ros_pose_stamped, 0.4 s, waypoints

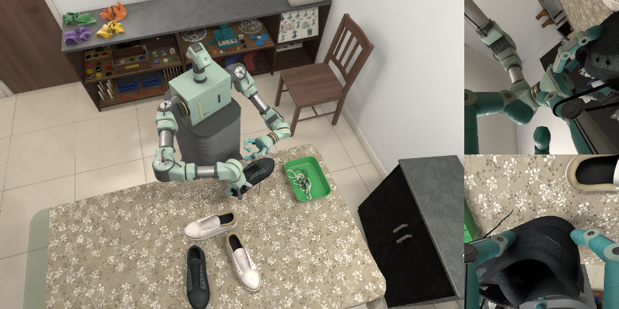R 517 -161 244, -5 20 -98, -83 -55 -7, 88, tips 0 -46 146, 42 24 147, -53 29 146. L 471 -69 361, 2 -100 3, 17 -3 -98, 10, tips 0 0 147, 16 -10 109, -17 -9 108. Base. Camera 994 -568 1564, -41 32 -85, 64 77 -1
right_pose: {position: {x: 0.5170, y: -0.1612, z: 0.2443}, orientation: {x: -0.878, y: 0.468, z: 0.069, w: 0.077}}
right_gripper: {position: 0.0876}
right_thumb: {thumb_x: 0.0000, thumb_y: -0.0458, thumb_z: 0.1463}
right_index: {index_x: 0.0423, index_y: 0.0245, index_z: 0.1465}
right_middle: {middle_x: -0.0531, middle_y: 0.0293, middle_z: 0.1460}
left_pose: {position: {x: 0.4709, y: -0.0693, z: 0.3607}, orientation: {x: 0.054, y: 0.694, z: -0.715, w: 0.069}}
left_gripper: {position: 0.0095}
left_thumb: {thumb_x: 0.0000, thumb_y: 0.0004, thumb_z: 0.1471}
left_index: {index_x: 0.0163, index_y: -0.0099, index_z: 0.1087}
left_middle: {middle_x: -0.0166, middle_y: -0.0091, middle_z: 0.1084}
base: {forward: 0.0000, left: 0.0000, turn_left: 0.000}

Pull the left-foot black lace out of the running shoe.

right_pose: {position: {x: 0.5171, y: -0.1614, z: 0.2443}, orientation: {x: -0.877, y: 0.469, z: 0.068, w: 0.077}}
right_gripper: {position: 0.0730}
right_thumb: {thumb_x: -0.0010, thumb_y: -0.0218, thumb_z: 0.1412}
right_index: {index_x: 0.0169, index_y: 0.0118, index_z: 0.1412}
right_middle: {middle_x: -0.0174, middle_y: 0.0058, middle_z: 0.1390}
left_pose: {position: {x: 0.4607, y: -0.0686, z: 0.3739}, orientation: {x: 0.058, y: 0.697, z: -0.711, w: 0.073}}
left_gripper: {position: 0.0104}
left_thumb: {thumb_x: 0.0000, thumb_y: -0.0011, thumb_z: 0.1456}
left_index: {index_x: 0.0163, index_y: -0.0098, index_z: 0.1090}
left_middle: {middle_x: -0.0167, middle_y: -0.0091, middle_z: 0.1084}
base: {forward: 0.0000, left: -0.0001, turn_left: 0.000}
